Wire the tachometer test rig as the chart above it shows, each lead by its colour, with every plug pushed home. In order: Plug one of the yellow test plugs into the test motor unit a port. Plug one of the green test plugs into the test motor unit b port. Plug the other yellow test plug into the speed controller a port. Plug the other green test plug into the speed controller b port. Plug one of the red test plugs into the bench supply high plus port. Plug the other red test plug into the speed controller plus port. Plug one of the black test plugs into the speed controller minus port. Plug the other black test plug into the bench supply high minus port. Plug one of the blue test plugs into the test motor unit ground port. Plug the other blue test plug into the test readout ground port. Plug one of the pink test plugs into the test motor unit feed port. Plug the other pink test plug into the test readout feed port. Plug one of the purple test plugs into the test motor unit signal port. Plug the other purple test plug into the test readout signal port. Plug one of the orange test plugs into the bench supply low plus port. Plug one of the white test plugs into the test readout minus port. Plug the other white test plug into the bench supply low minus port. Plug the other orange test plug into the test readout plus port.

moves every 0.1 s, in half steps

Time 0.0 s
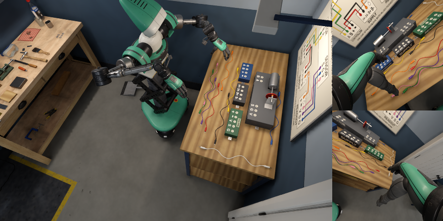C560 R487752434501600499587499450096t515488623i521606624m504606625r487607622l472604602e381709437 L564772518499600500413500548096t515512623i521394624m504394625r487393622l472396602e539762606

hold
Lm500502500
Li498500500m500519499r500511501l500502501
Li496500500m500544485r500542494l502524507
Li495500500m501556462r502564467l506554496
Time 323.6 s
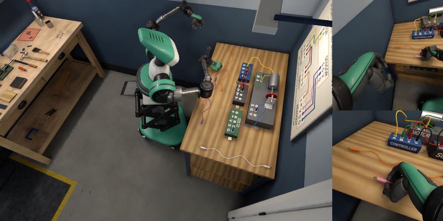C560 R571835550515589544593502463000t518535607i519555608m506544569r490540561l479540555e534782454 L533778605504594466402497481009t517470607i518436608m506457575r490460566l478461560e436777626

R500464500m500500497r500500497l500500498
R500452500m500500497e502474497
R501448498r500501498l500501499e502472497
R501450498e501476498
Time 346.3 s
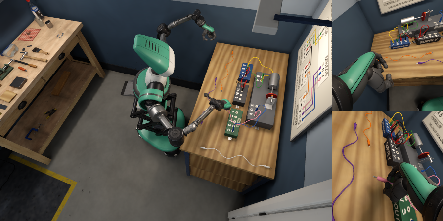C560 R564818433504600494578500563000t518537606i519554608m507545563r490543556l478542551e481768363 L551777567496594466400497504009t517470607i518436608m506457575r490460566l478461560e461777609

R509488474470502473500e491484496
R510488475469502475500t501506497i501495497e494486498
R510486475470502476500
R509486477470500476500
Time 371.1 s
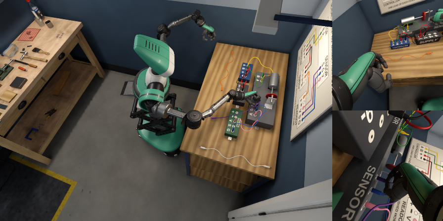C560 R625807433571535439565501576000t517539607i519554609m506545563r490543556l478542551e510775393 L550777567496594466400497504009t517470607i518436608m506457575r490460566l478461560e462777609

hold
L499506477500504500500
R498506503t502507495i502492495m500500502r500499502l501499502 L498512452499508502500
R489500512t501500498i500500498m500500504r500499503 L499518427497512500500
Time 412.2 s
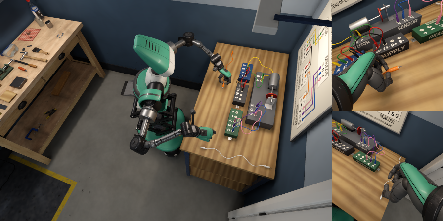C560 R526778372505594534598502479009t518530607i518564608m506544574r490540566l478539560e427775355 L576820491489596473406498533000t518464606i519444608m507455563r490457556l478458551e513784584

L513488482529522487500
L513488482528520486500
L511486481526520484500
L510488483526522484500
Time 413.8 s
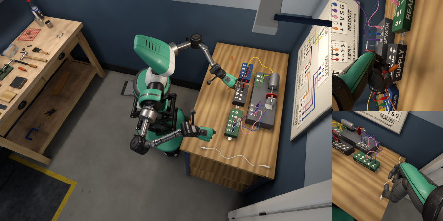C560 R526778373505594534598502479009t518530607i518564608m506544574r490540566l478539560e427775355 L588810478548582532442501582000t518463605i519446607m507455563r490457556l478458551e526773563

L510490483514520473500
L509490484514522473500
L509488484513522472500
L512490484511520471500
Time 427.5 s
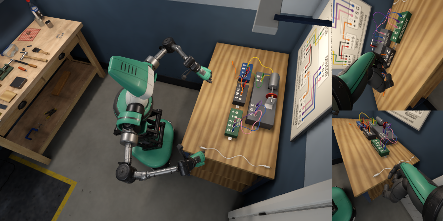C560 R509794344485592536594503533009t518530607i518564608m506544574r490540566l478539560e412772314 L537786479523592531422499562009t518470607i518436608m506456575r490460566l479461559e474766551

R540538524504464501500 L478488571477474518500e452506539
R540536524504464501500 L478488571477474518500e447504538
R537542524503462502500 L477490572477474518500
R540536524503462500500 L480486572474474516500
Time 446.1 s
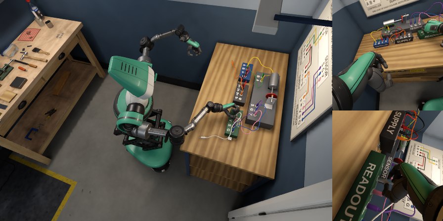C560 R588815418571537440565498576006t518532607i518562608m506544574r490541564l478540557e482774368 L519777529496594466400498504009t518470607i518436608m506456575r490460566l479461559e427774570

R485490511t500501500r500500502
R472482522
R460472531r500499501l501499501
R452462529502502504500t500497500i500502500
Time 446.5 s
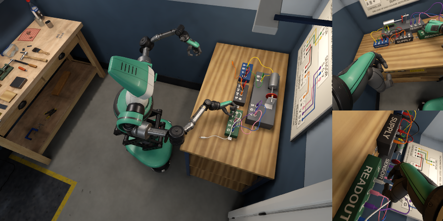C560 R583812422571537441565498576005t518533607i518562608m506544574r490541566l478540559e482772367 L519777529496594466400497504009t518470607i518436608m506456575r490460566l479461559e427774570

R447454516505506506500e492466484
R445450490509510511500
R444450464514514518500
R444452444519518521500
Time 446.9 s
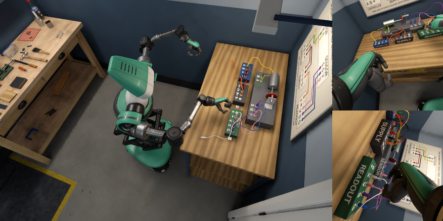C560 R571802421564546439569498572009t518530606i518564608m506544574r490540566l479539559e479765361 L519777529496594466400498504009t518470607i518436608m506456575r490460566l479461559e427774570

R446454436522522521500
R447454434522522521500e467474446
R447456437522520521500e465472450
R452458443520518517500
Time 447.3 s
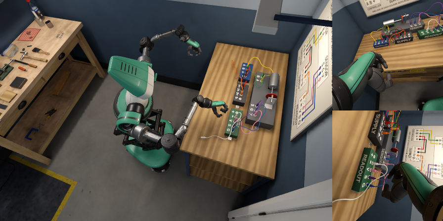C560 R559794407548564440579498561009t518530606i518564608m506544574r490540566l479539559e473760349 L519777529496594466400497504009t518470607i518436608m506456575r490460566l479461559e427774570

R463468453517516515500
R476480468510512510500
R491490486
hold
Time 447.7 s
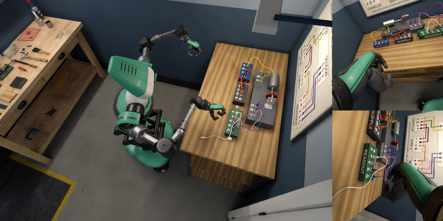C560 R553789401538572442584499554009t518530606i518564608m506544574r490540566l479539559e469759344 L519777529496594466400498504009t518470607i518436608m506456575r490460566l479461559e427774570

R500500500
hold
hold
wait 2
B501500499
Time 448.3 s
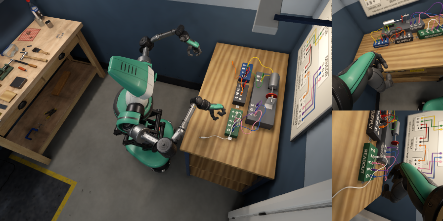C560 R553789400538572442584499554009t518530606i518564608m506544574r490540566l479539559e469759344 L519777529496594466400498504009t518470607i518436608m506456575r490460566l479461559e427774570

B505500490
B514499473
R504502498502500501500 B523498455
B530497445
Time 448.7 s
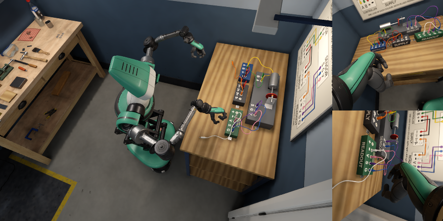C560 R553788393535571440587499550009t518530606i518564608m506544574r490540566l479539559e466758338 L526777523495594466400498509009t518470607i518436608m506456575r490460566l479461559e441774567

B531497443
B527497449
B519498462
B509499481
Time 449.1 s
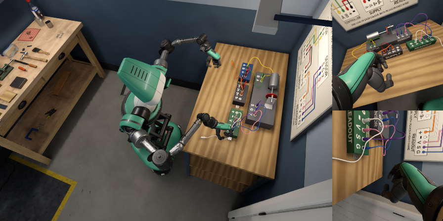C560 R557790364524573436594499535009t518530606i518564608m506544574r490540566l479539559e461759327 L552778496488594468403497526009t518470607i518436608m506456575r490460566l479461559e470774557

hold
hold
hold
hold
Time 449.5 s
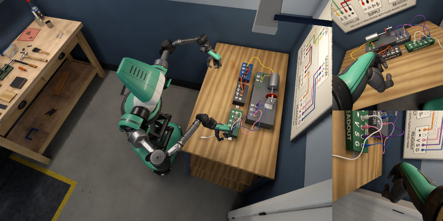C560 R556789363524572435594499534009t518530606i518564608m506544574r490540566l479539559e461759327 L551777496489594468404498527009t518470607i518436608m506456575r490460566l479461559e471774556

hold
hold
hold
R483496490506504502500 L495508479500508500500
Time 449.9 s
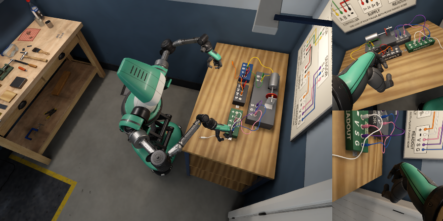C560 R556789363524572435594499534009t518530606i518564608m506544574r490540566l479539559e461759327 L552778496489594468404497527009t518470607i518436608m506456575r490460566l479461559e471774556

R468494476514510505500 L494518454497516500500
R451490459520516507500 L493528428497526500500
R439488451524518508500 L489532413497532500500
R432486448529520508500 L486536403496534502500
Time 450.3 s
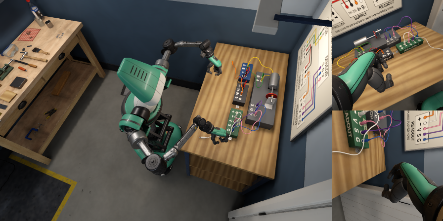C560 R546788356515581443597499524009t518530606i518564608m506544574r490540566l479539559e453760321 L550783482483593469410498543009t518470607i518436608m506456575r490460566l479461559e476773555

R430486447530522507500 L487538402496536502500
R430486447530522507500e430506467 L489540400496536502500
R430488447530522507500e425502470 L489540400496536502500
R430486447531522505500 L489538400498536503500
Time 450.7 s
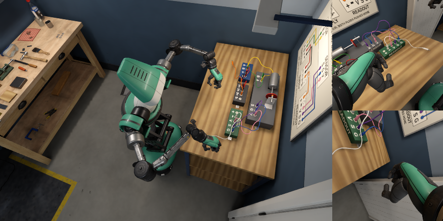C560 R531786345504592461600500509009t518530606i518564608m506544574r490540566l479539559e438761313 L548791462473592472424497565009t518470607i518436608m506456575r490460566l479461559e488772550

R430486447530522502500 L489538400498536503500
R428488445530522502500 L489538400496536502500
R428486445530522502500 L487538402496536502500e568502443
R430486447530522500500 L487538402497536500500e567500435
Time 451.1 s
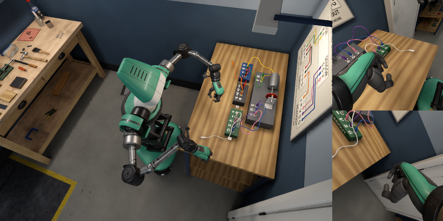C560 R516784335498598483600501493009t518530606i518564608m506544574r490540566l479539559e421765309 L545799441464591479444497583009t518470607i518436608m506456575r490460566l479461559e503773539

R430486447530522497500 L489538400499536502500
R430486447530522497500 L487538399498536503500
R430490447530522497500 L487540399498536503500
R430488447531522495500 L489540400498534503500e554516403
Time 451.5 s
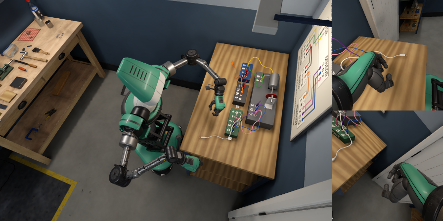C560 R502781324500600505597501477009t518530606i518564608m506544574r490540566l479539559e402769309 L543807420458590489468497595009t518470607i518436608m506456575r490460566l479461559e517775521

R430486447529522494500 L489540403499534502500e547514395
R430486447529522491500 L489538403499536502500e539518389
R432486450526520492500 L487536402499536502500e529522382
R443490459522518494500 L489540410500532503500e518522384
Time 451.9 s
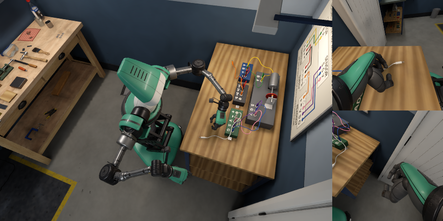C560 R487779314508597525593501463009t518530606i518564608m506544574r490540566l479539559e386774314 L540816399454589500494497600009t518470607i518436608m506456575r490460566l479461559e526779498

R461492469516514495500 L492540422500526503500e505518398
R479496485510506497500 L495538449499518502500
L496530472500510500500
R499498502500500500500 L498516489498504499500
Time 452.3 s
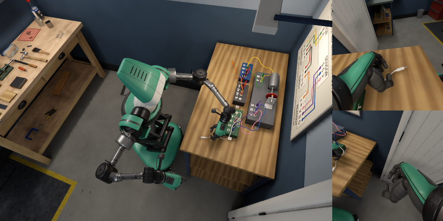C560 R482778310513594532590502457009t518530606i518564608m506544574r490540566l479539559e381775316 L539824387453588507509497600009t518470607i518436608m506456575r490460566l479461559e526783481

hold
hold
R500500500
hold
hold
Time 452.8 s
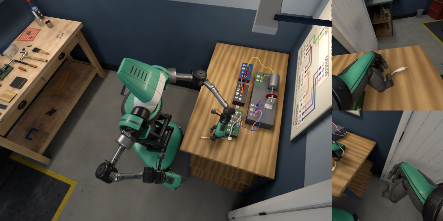C560 R482778310513594532590502457009t518530606i518564608m506544574r490540566l479539559e381775316 L539824387454588507510498600009t518470607i518436608m506456575r490460566l479461559e526783481

L490504500
L477510498
L468518496
L465524497502502501500
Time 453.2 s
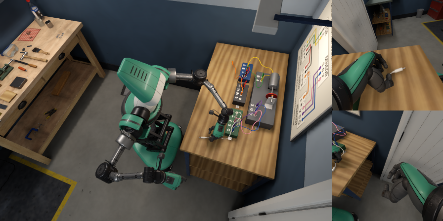C560 R482778310513594532590502457009t518530606i518564608m506544574r490540566l479539559e381775316 L535826387454588507510498600009t518470607i518436608m506456575r490460566l479461559e526784482

L471528496
L480532497
L488530499
L497526500
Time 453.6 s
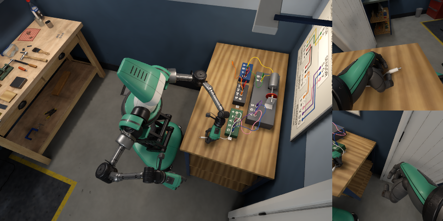C560 R482778310513594532590502457009t518530606i518564608m506544574r490540566l479539559e381775316 L530833386453588508510497599009t518470607i518436608m506456575r490460566l479461559e526788483

L500520500
L500516500
hold
hold
